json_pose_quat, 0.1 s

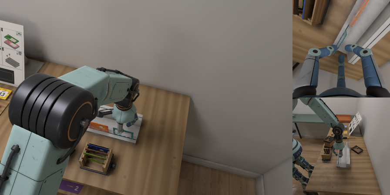R 519 -58 908, 0 0 -100, 100 5 0, 24, tips 0 -20 146, 17 10 147, -18 10 146. Base. Camera 97 -197 1701, 59 9 -80, 28 -95 10
{"arm": {"position": [0.519, -0.058, 0.908], "rotation": [0.001, -0.688, -0.726, 0.000], "gripper": 0.024, "thumb": [0.000, -0.020, 0.146], "index": [0.017, 0.010, 0.147], "middle": [-0.018, 0.010, 0.146]}, "base": [0.000, 0.000, 0.000]}

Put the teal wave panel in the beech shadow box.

{"arm": {"position": [0.519, -0.060, 0.892], "rotation": [0.000, -0.688, -0.726, 0.001], "gripper": 0.017, "thumb": [0.000, -0.016, 0.146], "index": [0.012, 0.007, 0.146], "middle": [-0.014, 0.008, 0.146]}}
